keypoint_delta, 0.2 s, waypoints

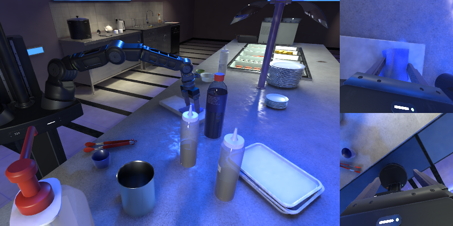R -603 300 522, 1 100 0, -75 0 -66, 110. L 130 535 1012, 20 97 11, 53 -1 -85, 74. Camera 577, 0 49 87, 100 0 0

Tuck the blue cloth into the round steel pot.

R500500500 L500503500493500511504498494
